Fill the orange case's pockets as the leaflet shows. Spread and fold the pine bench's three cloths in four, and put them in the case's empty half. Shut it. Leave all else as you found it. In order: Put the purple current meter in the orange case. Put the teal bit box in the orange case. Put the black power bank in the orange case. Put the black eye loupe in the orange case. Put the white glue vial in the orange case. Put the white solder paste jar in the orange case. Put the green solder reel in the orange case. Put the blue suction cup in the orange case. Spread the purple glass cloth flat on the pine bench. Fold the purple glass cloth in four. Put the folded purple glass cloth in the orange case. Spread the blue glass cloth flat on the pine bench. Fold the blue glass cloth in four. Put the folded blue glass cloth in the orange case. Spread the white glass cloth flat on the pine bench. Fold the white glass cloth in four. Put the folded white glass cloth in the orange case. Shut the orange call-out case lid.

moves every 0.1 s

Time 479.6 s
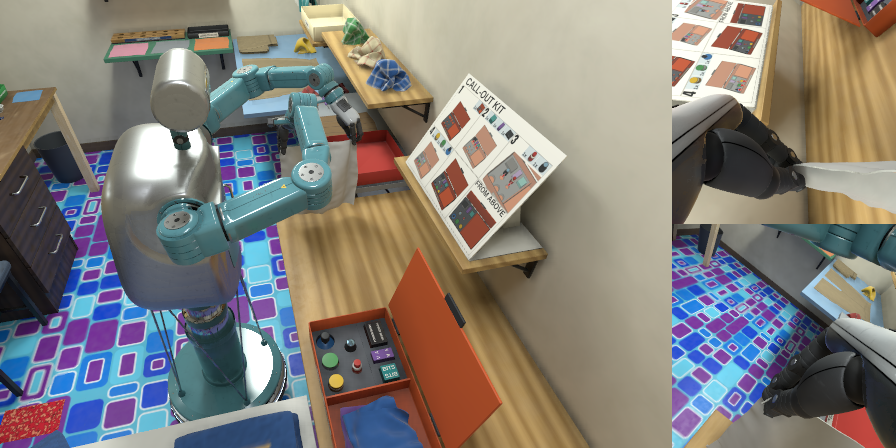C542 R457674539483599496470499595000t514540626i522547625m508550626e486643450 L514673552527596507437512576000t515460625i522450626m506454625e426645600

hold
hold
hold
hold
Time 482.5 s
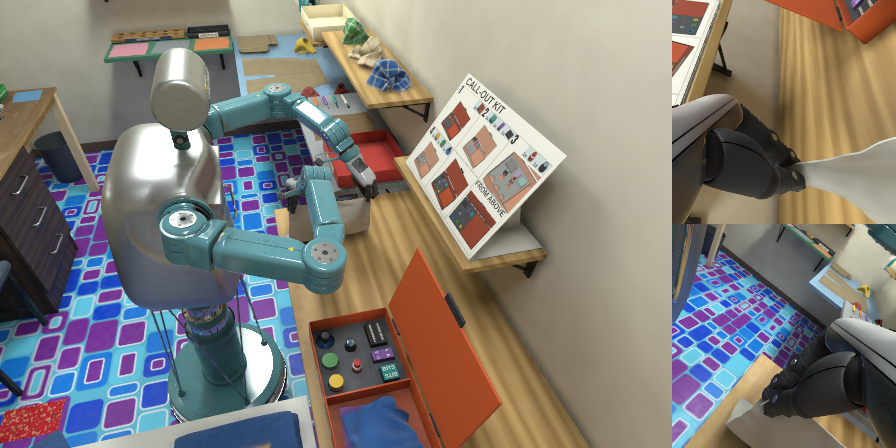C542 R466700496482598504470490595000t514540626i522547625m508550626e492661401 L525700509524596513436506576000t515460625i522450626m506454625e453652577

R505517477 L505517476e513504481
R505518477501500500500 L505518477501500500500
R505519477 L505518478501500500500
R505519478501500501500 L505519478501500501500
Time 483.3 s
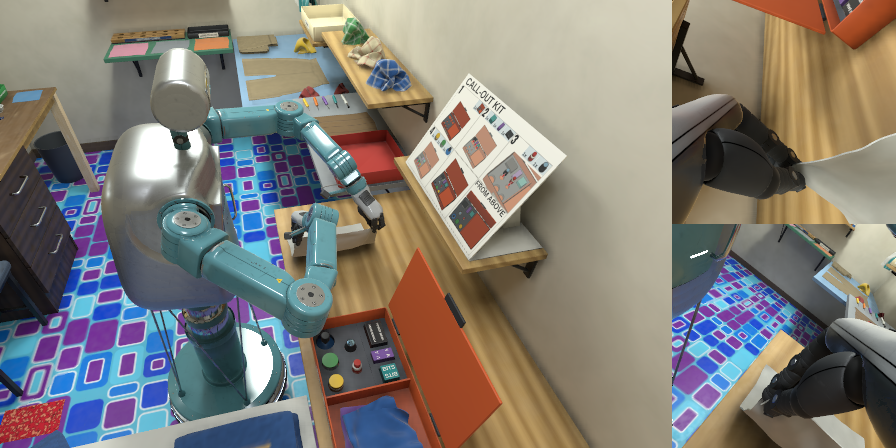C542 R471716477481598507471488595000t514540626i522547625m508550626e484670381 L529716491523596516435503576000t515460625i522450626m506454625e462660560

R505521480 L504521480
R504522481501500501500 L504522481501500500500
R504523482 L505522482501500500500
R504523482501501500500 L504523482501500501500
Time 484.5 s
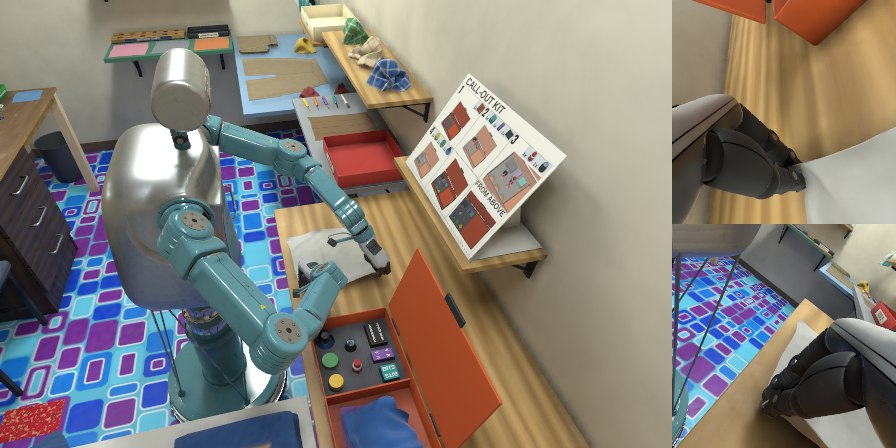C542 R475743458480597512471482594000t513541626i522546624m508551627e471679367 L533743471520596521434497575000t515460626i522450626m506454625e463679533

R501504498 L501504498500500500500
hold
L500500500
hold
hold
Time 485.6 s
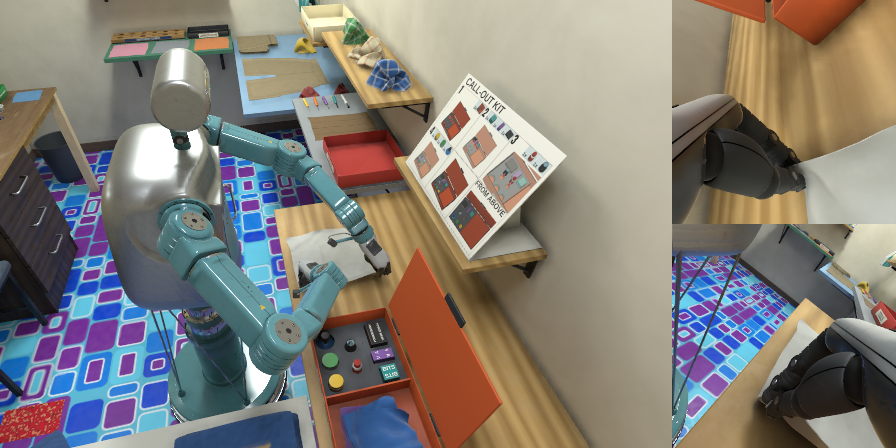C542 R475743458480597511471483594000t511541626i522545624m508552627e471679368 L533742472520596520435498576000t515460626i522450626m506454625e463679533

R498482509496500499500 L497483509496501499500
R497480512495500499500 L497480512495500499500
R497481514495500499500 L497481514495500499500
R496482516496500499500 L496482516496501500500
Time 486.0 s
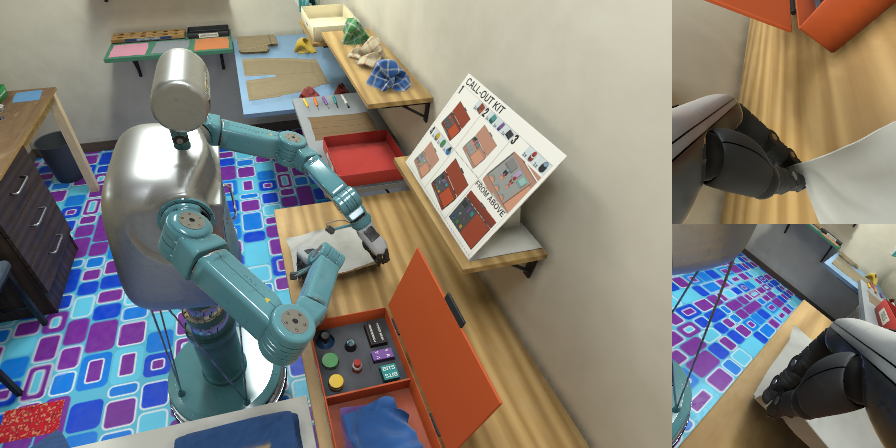C542 R474735463482598505471490595000t511541626i522545624m508552627e475676371 L532735477522597514435504576000t515460625i522450626m506454625e463677544

R496483518496499499500 L496484518496501500500
R495485519496499499500 L495486520496501499500
R495487521496500500500 L495488521496500499500
R494489522497500500500e515494522 L495489521496500500500
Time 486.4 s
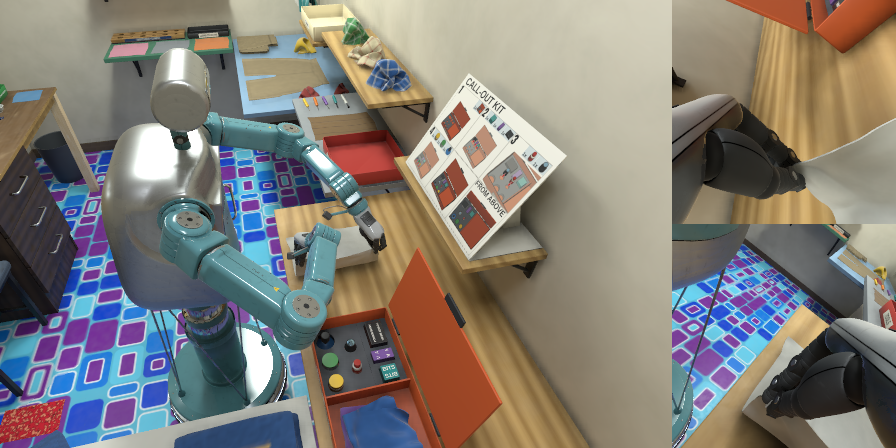C542 R472729471482598499470496595000t511541625i522545624m508552627e481674378 L530729485523597508436509576000t515460625i522450626m506454625e460675555

R495490522497500499500 L495490521497501500500
R494492522497500499500 L494492523497501499500e491494526
R494494523497500499500 L494494523497501499500
R494495524497500499500 L494496524497500500500
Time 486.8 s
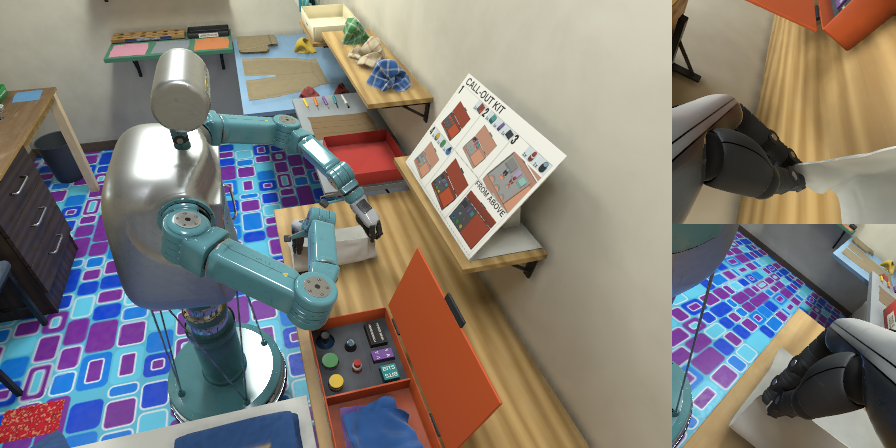C542 R469726481484598494470500595000t510541625i521544624m508553627e487672388 L528726494525597503437513576000t515460625i522450626m506454625e457674566

R494497524497500499500t508534485 L494497524497500500500
R494498524497500499500 L494499524496501500500
R494500524497499499500 L495500524496501499500
R494502524496499499500 L494502524496500499500
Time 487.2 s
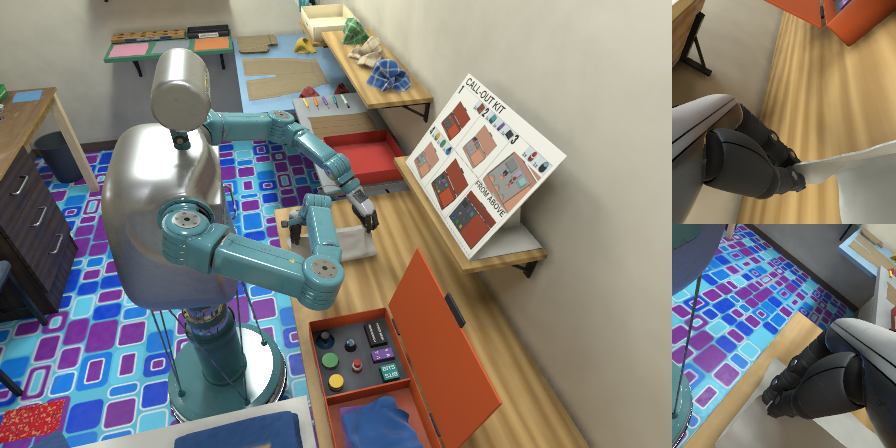C542 R467725490485598489469506595000t510542625i521545624m509553627e490672401 L526725504525597498437518576000t515460625i522450626m506454625e451674575

R494503524496500499500 L494504523496500500500
R495504522496500499500 L495505521496501500500
R496504518497500499500 L496504519497501499500
R497503513498500499500 L497503513498500499500
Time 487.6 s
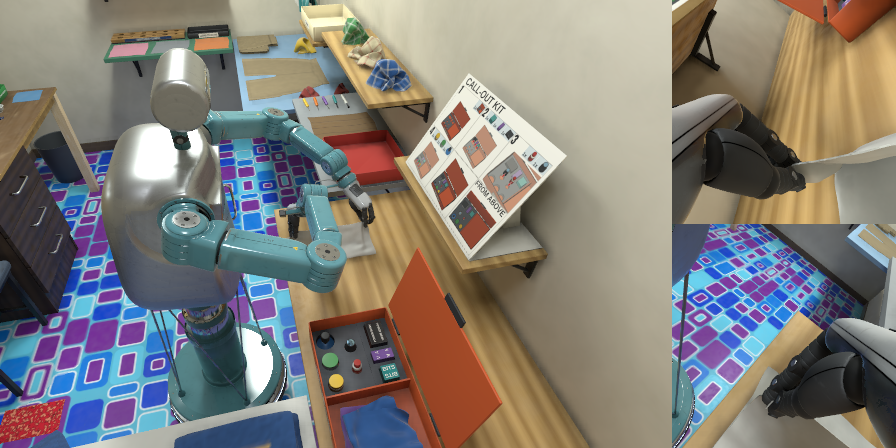C542 R465727499486598484469511594000t510542625i521544624m509554628e492672413 L524727512526596493438522575000t515460625i522450626m506454625e445675582

R498502508 L498503508498500500500
L499502503
R500501501500500500500
hold
hold
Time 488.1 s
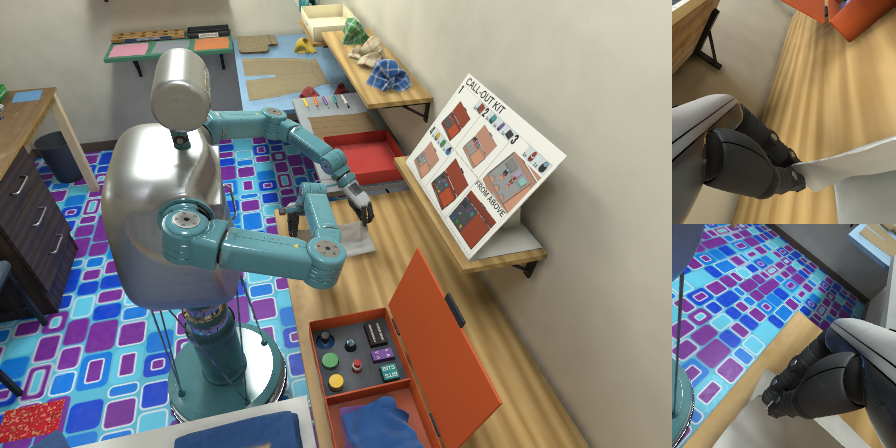C542 R465727500486598483469512594000t510542625i521544624m509554628e492673416 L523727513526596492438523575000t515460625i522450626m506454625e444675583

hold
hold
hold
hold
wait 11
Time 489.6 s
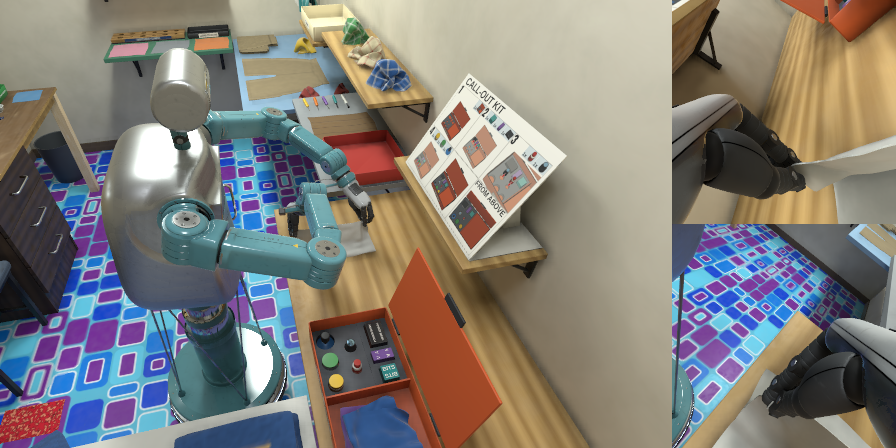C542 R465727500486598483469512594000t509542625i521544624m509554628e492673416 L523727513526596492438523575000t515460625i522450626m506454625e444675583

R499502502499500500500 L499501503
R498504505498500499500 L498504506498500500500
R497507511496500499500e500497518 L497507512496501500500
R496510515495499499500 L496510516495501499500
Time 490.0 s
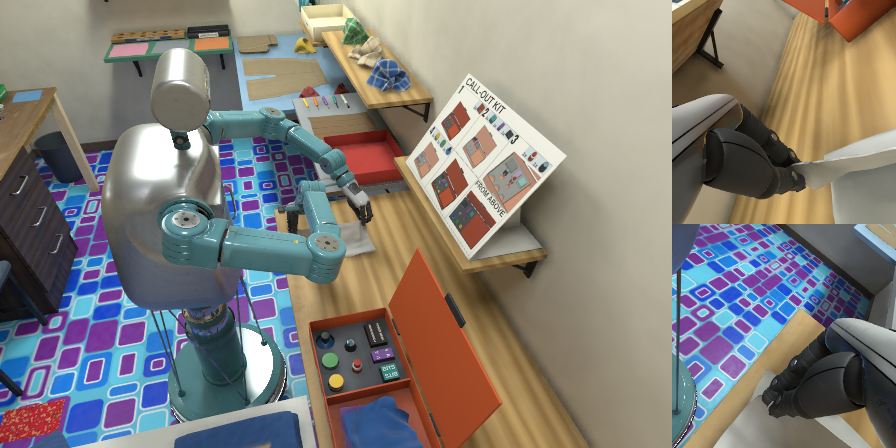C542 R464729503487597479469516594000t509542625i521544624m509554628e492672419 L523729517526596488438526574000t515460625i522450626m506454625e442676585

R495512518494499499500 L495512519494501499500
R494514517494500498500 L495514519494501500500
R495513516494500498500 L496513518494501500500
R496514514495499498500 L496514516494500499500
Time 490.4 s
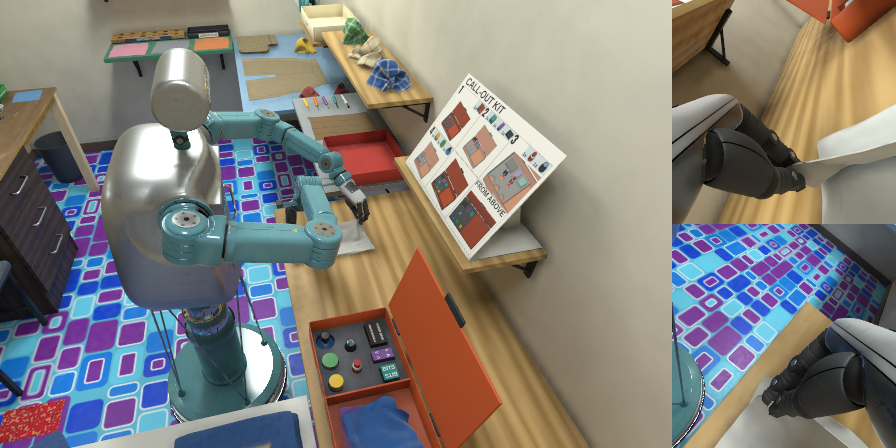C542 R462735510489595471468525592000t509542625i521544624m509554628e490673431 L521735524526594480439533573000t515459625i522450626m506454625e436679588

R496514512495499499500 L497514513494500499500
R497513510496500499500 L497513511495501500500
R497513509496500499500 L498513509496501500500
R497513508496500498500 L498513508496501500500
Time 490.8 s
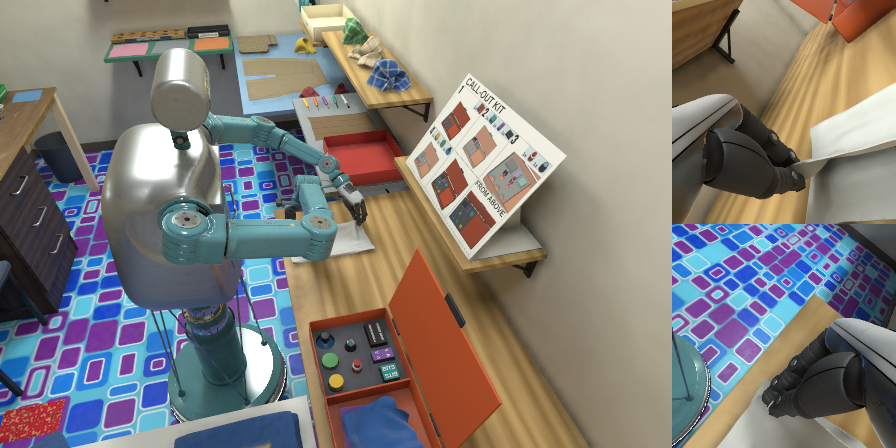C542 R461740514491593464468531590000t509543625i521544624m509554628e487675439 L520740528527593473440538571000t516459625i522450626m506454625e432686588

R497512507496499498500e491511513 L498513507496500499500
R498511505497499499500e492513509 L498511507497500499500
R499508504498500500500e493511506 L499508505498500500500
R500505503e495507504 L500505503
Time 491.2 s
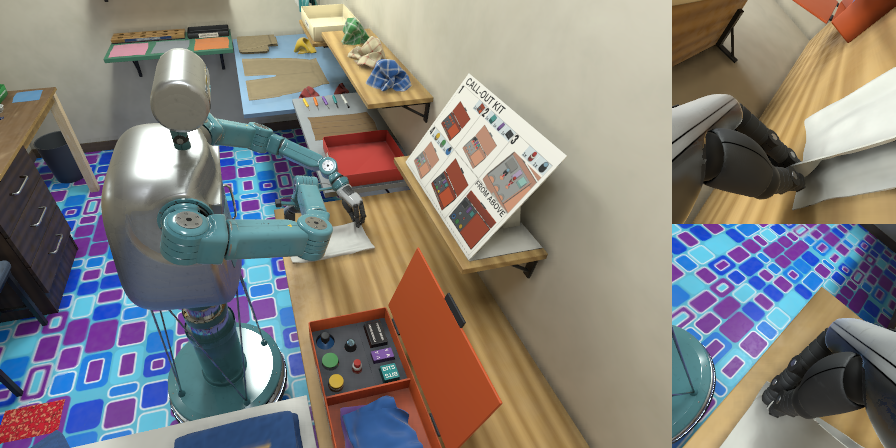C542 R460744516492592461468535588000t509543625i521544624m509554628e484680444 L519744530527591469440541569000t516459625i522450626m506454625e429691587

Re497505502 L500502501499500500500
hold
hold
hold
R500500500 L499500501
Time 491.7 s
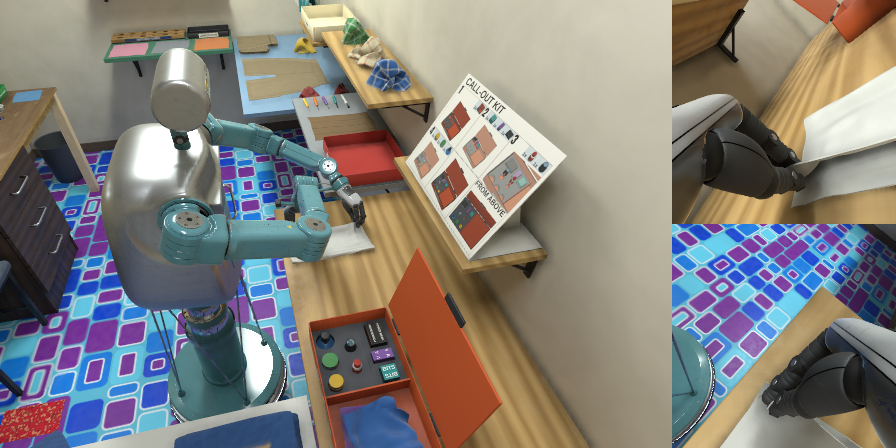C542 R460745516492592461468535588000t509543625i521544624m509554628e483681444 L519744531527591469440541569000t516459625i522450626m506454625e429692586

R500500501e498505501 L499500502
R499500502e496508501 L499500502
R499500502t509532486i497485492e496508501 L500500502t503468485
Rt508523491i498492496m496489494e498504501 Lt502477490i498514493m499504497
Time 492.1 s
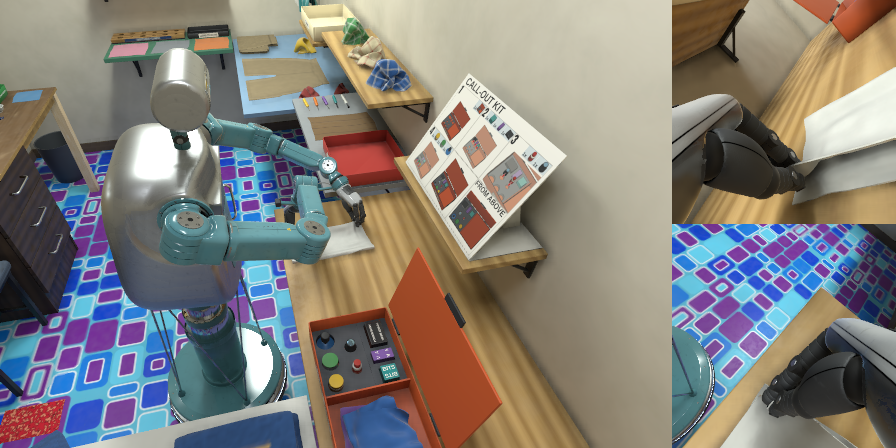C542 R460745516492592461468535588000t509543625i521545624m509554628e482683444 L519744531527591469440541569000t516459625i522450626m506454625e428692586

Rt506505497i500506501m496499497 Lt500494496i499499499m499493499
Rt506492499i500513502m498506498 Lt499506499i498492500m499489501
Rt508490500i501515502m499507498 Lt498508499i496488500m499487501
Rt507490500i501514501 Lt499510500i497491499m499489501
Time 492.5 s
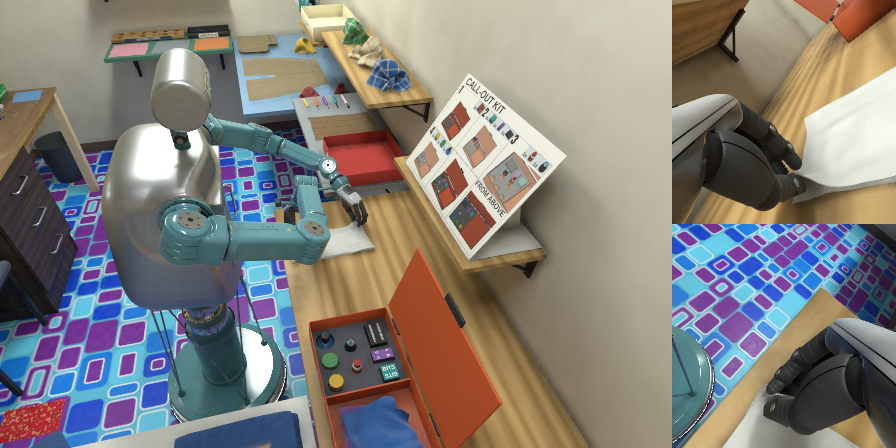C542 R460745516492592461468535588008t515535624i521558626m505560625e482684444 L519744531527591469440541569008t515464624i522441625m504442625e428692586

Rt503494500i500507500m499502499 Lt500505500i499496499m499495500
Rt500499500i500501500 Lt500501500i499500500m500499500
Rt499498500i500501500m500503500 Lt500503500i500497500m500497500
R500499501t499497501i500502500 L499499502
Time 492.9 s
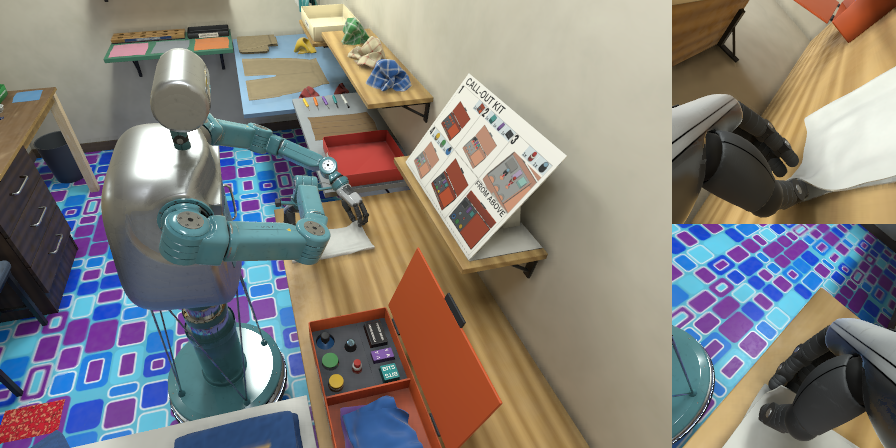C542 R460745516492592461468535588015t516532624i521562626m504562625e482684444 L519744531527591469440541569017t515469624i521437625m504437625e428692586

R499498503 L499498503i500497500
R499497504t500494500i500506500m500505500 L499497504t500505500i500495500m500495500
R499496505t500498500i500502500m500502500 L499496504i500497500m500497500
R499494505t500494500i500506500m500507500 L499494505t500507500i500494500m500494500
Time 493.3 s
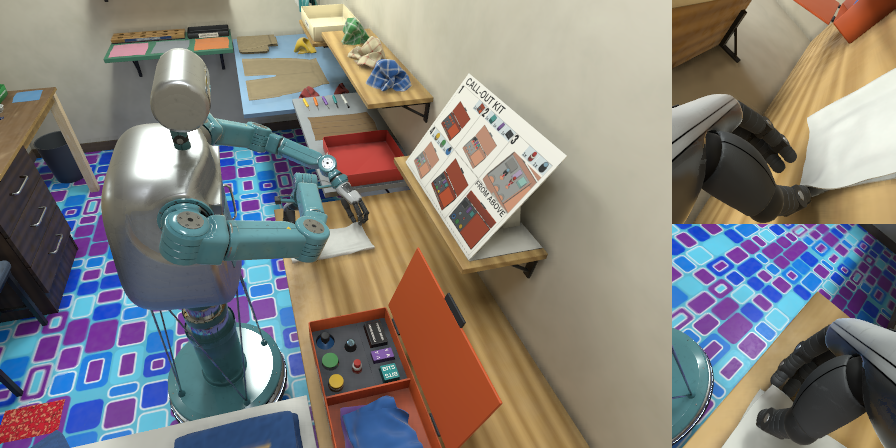C542 R460743518492592461468535588024t515527625i521567625m504566625e481683446 L518743533527591469440541569026t515474624i521433625m504432625e428691587

R500491504500501499500t500498500i500501500m500502500 L499492505t500503500i500497500m500497500
R504483501501505498500t500495500i500505500m500505500 L499490505501498501500t500504500i500496500m500496500e500487508
R510475498503509497500t500499500i500501500m500501500 L498488505502495503500
R516472494505513496500t500497500i500503500m500503500 L498487505502493504500
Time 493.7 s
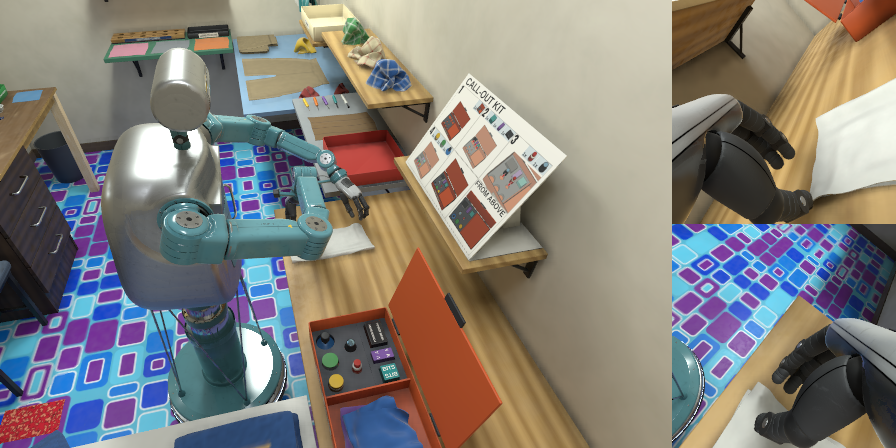C542 R462735518492593464477533591032t515523625i521571626m504571625e483680444 L517739535526592472436539567035t515478624i521428625m504428625e427686591

R521474491505516496500 L497486506502492504500t500502500i500498500m500498500
R526481489505517496500 L497485506503492504500
R530489487505516495500 L498486506503492504500t500502500i500498500m500498500
R532494486506516495500 L498488504503492505500
